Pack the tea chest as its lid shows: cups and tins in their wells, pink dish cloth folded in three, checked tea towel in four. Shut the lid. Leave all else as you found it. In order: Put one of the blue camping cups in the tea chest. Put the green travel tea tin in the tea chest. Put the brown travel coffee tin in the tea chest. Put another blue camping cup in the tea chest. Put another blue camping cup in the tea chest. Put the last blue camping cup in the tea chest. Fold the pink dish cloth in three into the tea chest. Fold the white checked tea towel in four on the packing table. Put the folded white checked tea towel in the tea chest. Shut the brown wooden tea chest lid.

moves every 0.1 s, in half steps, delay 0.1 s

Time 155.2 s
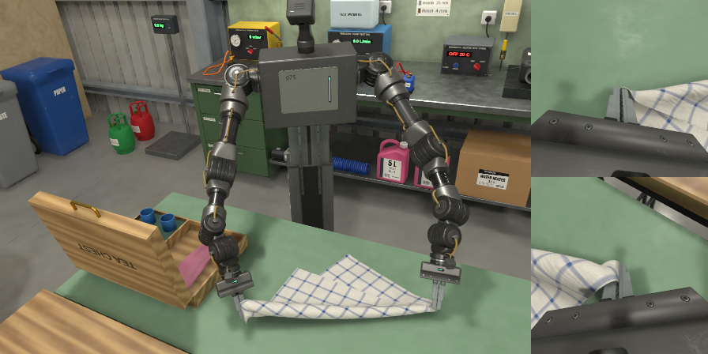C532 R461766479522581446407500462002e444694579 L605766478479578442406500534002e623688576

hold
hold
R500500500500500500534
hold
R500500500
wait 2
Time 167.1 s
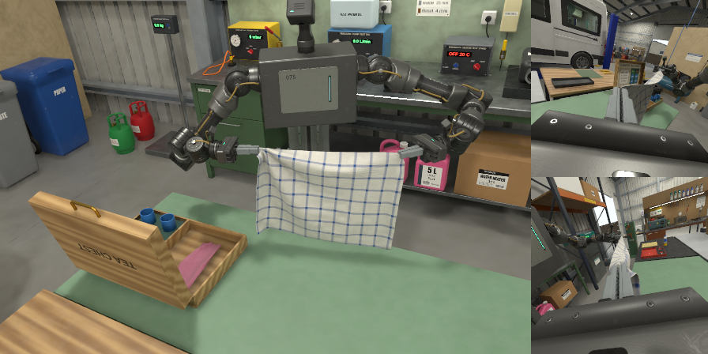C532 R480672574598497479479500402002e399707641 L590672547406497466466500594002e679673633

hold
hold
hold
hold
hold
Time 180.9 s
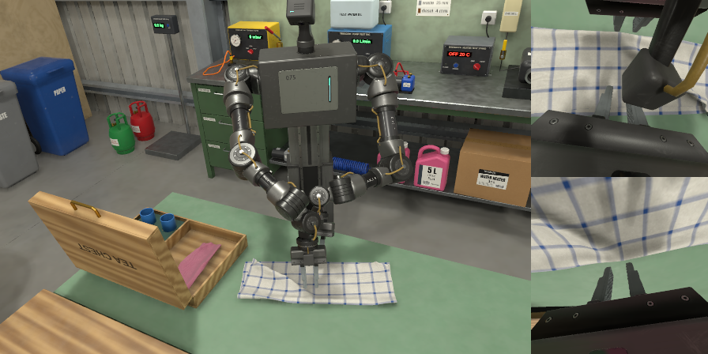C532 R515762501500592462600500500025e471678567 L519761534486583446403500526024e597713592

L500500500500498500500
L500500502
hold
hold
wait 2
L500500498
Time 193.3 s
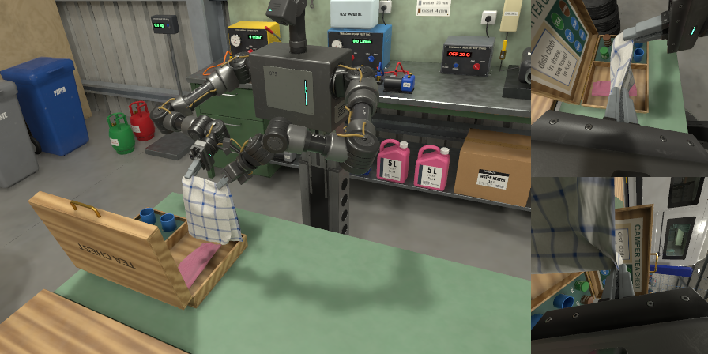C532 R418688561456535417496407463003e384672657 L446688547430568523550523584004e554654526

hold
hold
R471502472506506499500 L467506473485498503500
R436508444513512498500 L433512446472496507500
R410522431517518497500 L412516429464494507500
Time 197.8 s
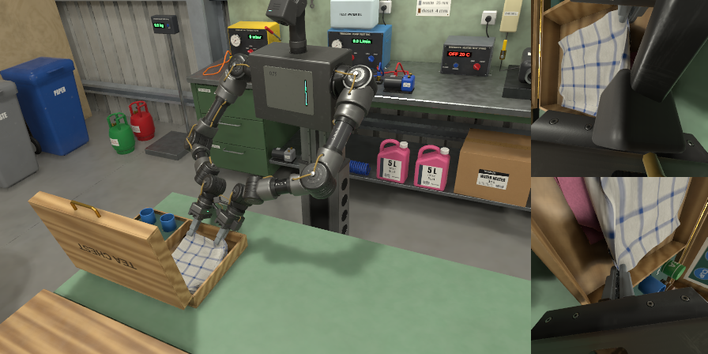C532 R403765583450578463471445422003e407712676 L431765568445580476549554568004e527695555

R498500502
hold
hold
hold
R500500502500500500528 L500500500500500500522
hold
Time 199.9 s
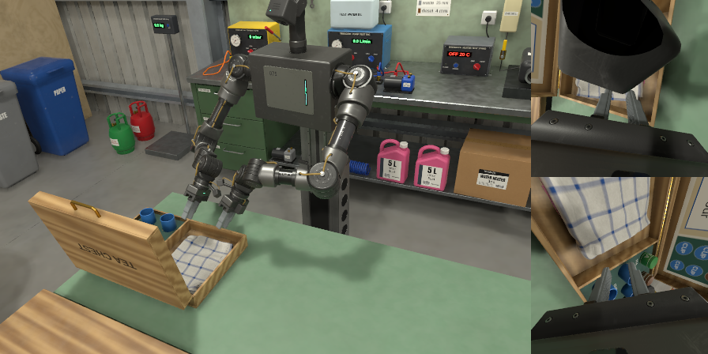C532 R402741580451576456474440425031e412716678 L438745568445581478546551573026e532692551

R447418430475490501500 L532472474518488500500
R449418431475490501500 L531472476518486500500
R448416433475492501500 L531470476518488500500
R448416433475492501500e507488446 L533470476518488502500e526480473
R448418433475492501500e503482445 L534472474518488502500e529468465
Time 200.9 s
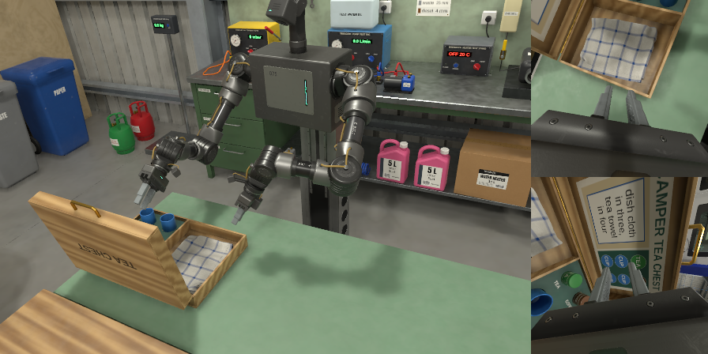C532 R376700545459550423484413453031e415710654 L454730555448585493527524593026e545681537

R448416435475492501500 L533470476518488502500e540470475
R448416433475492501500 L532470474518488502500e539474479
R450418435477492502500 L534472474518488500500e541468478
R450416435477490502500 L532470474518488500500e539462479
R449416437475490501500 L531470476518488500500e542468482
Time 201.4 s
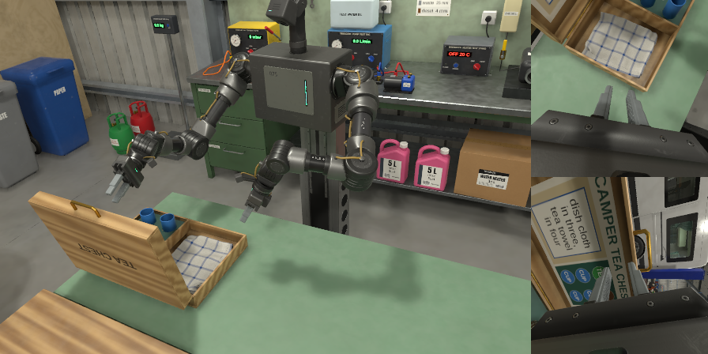C532 R362677527466530411488405472031e408692639 L464722548447585502516507599026e558670529

R457430449479494502500 L526474481516490501500
R475460473
L504496499
R500500502500500500500 L500500502
hold
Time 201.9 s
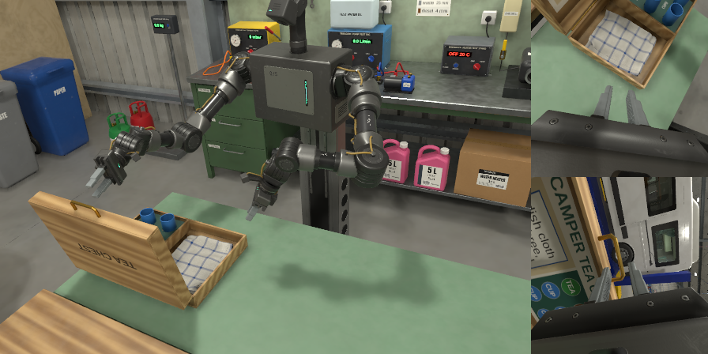C532 R356668520469522408490402480031e405683634 L467719546447584506511500599026e562668528

hold
R500502500
R495506483
R482512447
R474514426
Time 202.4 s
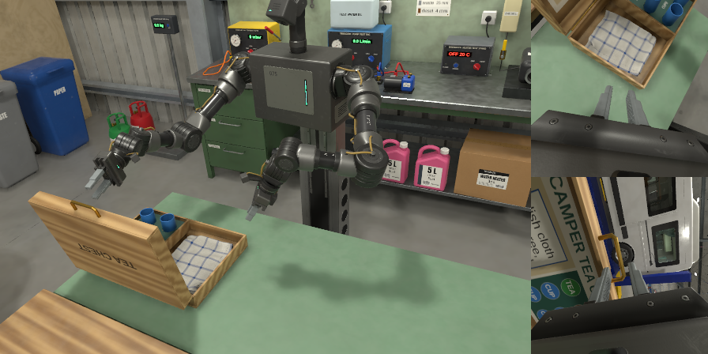C532 R355669516469522407490402480031e405680631 L467719546447584506511500599026e562668528

R477514432
R486512458
R495504483
hold
hold
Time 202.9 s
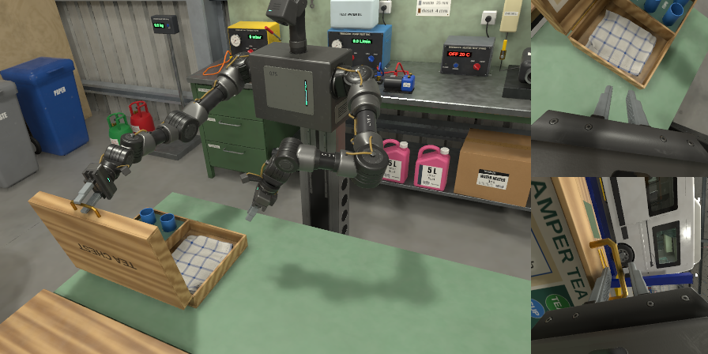C532 R352671506469522407490402480031e406667623 L467719546447584506511500599026e562668528

hold
hold
hold
R502500498
R502500498
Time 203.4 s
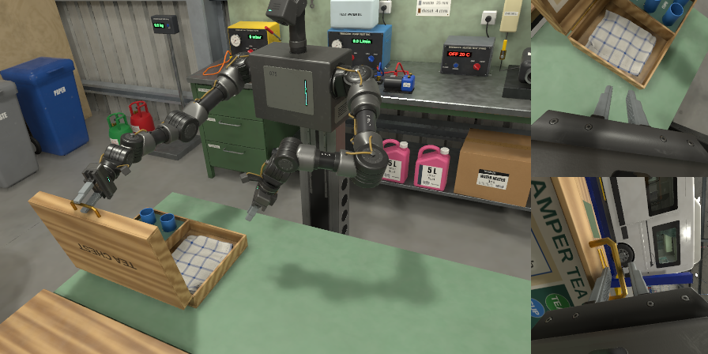C532 R352671506469522408490402480031e406667623 L467719546447584506511500599026e562668528

hold
hold
R502498500500500500469
hold
hold
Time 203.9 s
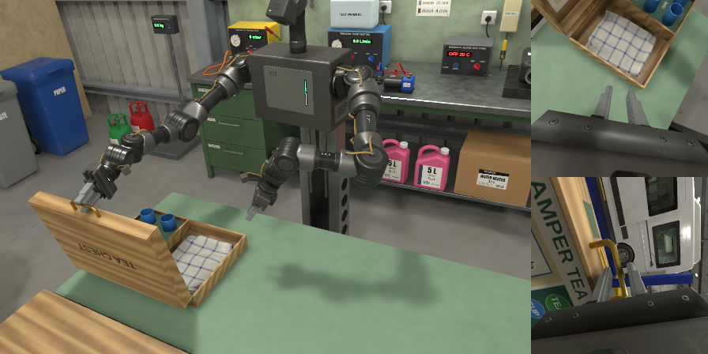C532 R352671506469522408490402480013e407667623 L467719546447584506511500599026e562668528

R500500500
R502500502
R513496525502500498500
R528492554505500497500
R542490578509500496500
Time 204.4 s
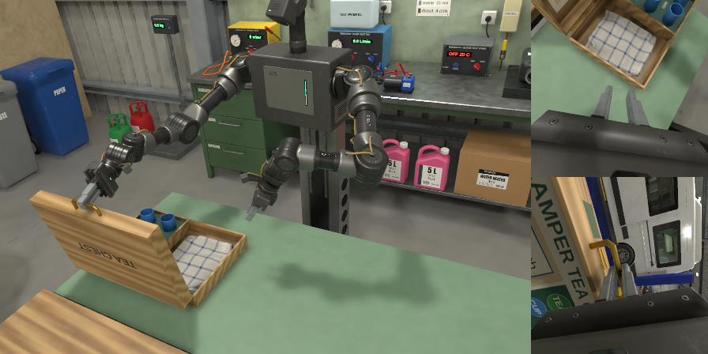C532 R353670508469523408489403480010e406669624 L467719546447584506511500599026e562668528

R549494591511498494500e502582553
R551498600511498494500e509576549
R553506602511498494500
R553512600513500494500
R553520602514500493500
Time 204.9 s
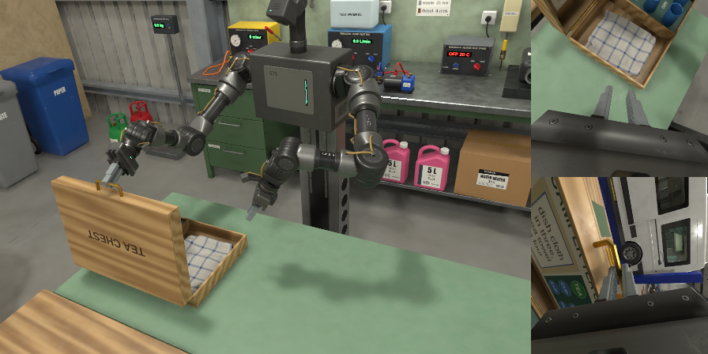C532 R367669534471533410484406471010e408692639 L467719546447584506511500599026e562668528

R553528602514500493500
R550536598513500494500
R546542595513500494500e482514541
R544548594515500495500e424492593
R544556594516500493500e390472633
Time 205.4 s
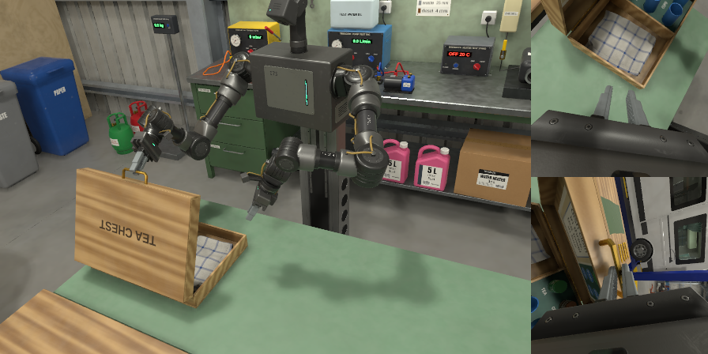C532 R380676559472542414480410462010e405699650 L467719546447584506511500599026e562668528

R544564594516500493500e399464637
R543570592516500493500e427468620
R538576585516500493500e445468611
R537580581516500493500e454468609
R535586578516500493500e465468605
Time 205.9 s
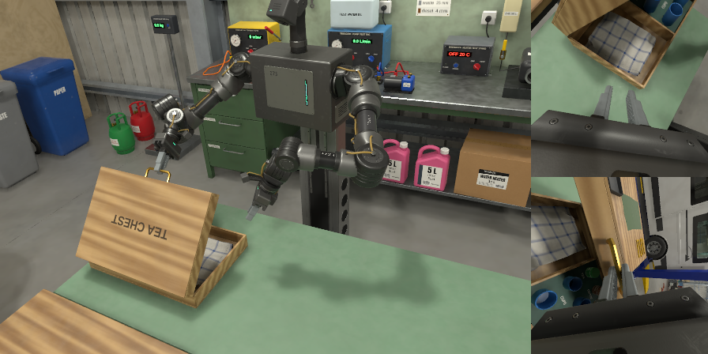C532 R392692581475553419475416453010e387692681 L467719546447584506511500599026e562668528

R532590574515500495500e479478596
R529594569515500495500e497500587
R528598567513500494500e521526580
R525602560513500494500e538544575
R522606555513500494500
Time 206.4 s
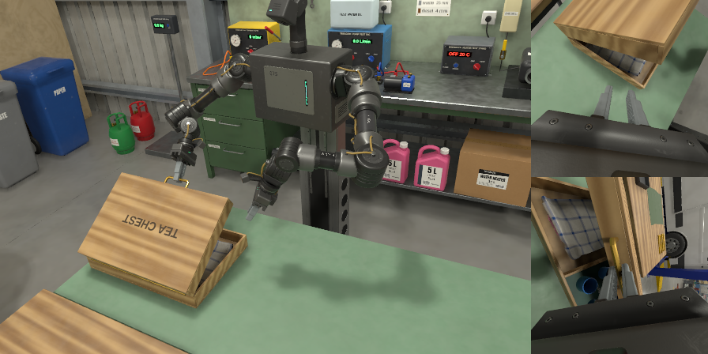C532 R400712596479562424471422445010e387692699 L467719546447584506511500599026e562668528

R517608548513500494500
R516610544513502496500
R513612539513502496500
R509610535513500496500
R507602528513500496500
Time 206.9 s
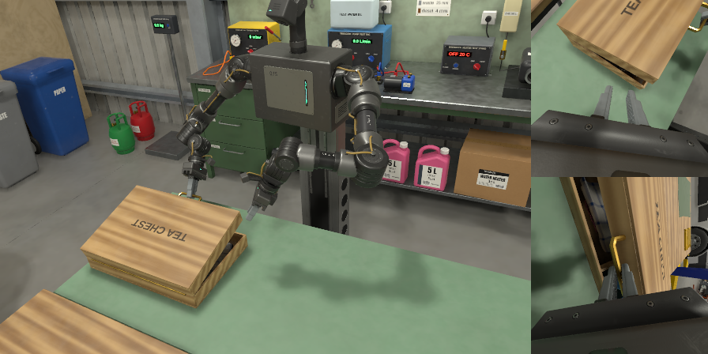C532 R405742607483571432466431436010e404707718 L467719546447584506511500599026e562668528

R504590521511500496500
R501570515509500498500
R500548510506500499500
R498524508
hold
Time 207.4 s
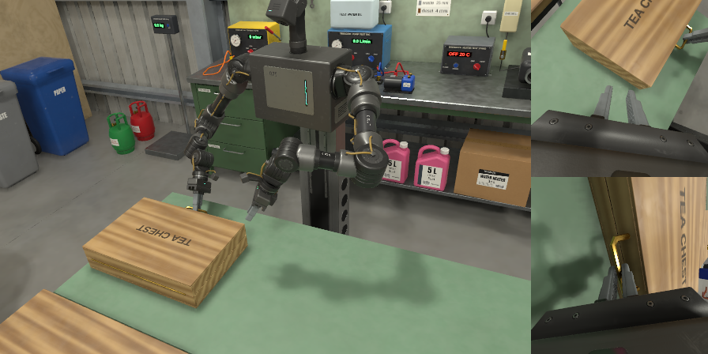C532 R407757610484575436465435433010e412712720 L467719546447584506511500599026e562668528

hold
R497504505502500500516
hold
hold
hold
R501496504
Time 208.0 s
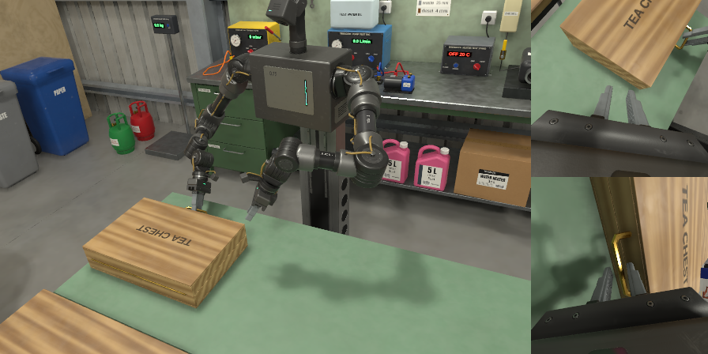C532 R406758611484575436465435432026e412712721 L467719546447584506511500599026e562668528

R505480515
R508460530
R509444538
R510434541
R511424539
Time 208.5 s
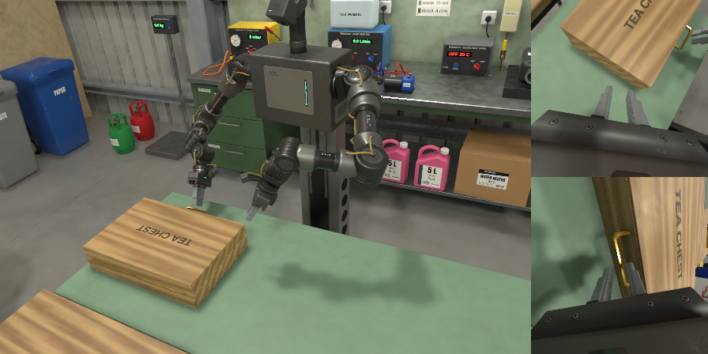C532 R408749617484575436465435432026e405705726 L467719546447584506511500599026e562668528

R511416537
R511412539
R507424534
R504454523
hold
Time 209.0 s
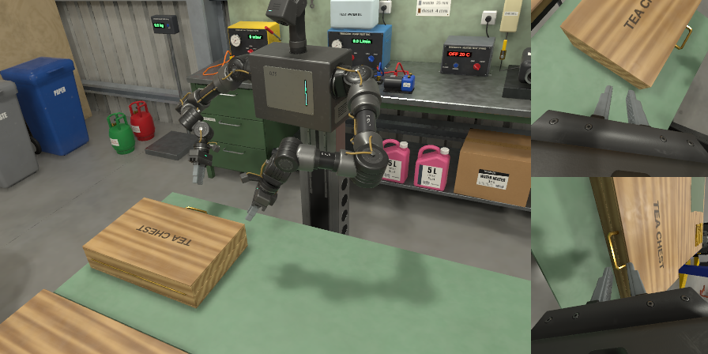C532 R410731625484575436465435432026e392689726 L467719546447584506511500599026e562668528

hold
hold
hold
hold
hold
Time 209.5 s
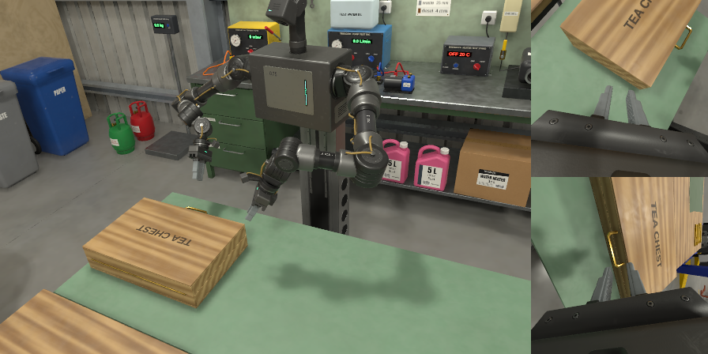C532 R410729626484575436465435432026e390686725 L467719546447584506511500599026e562668528

hold
hold
hold
hold
hold
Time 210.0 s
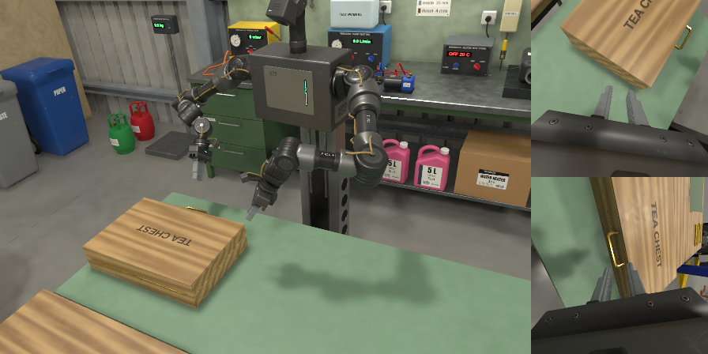C532 R410729626484575436465435432026e390686725 L467719546447584506511500599026e562668528

done
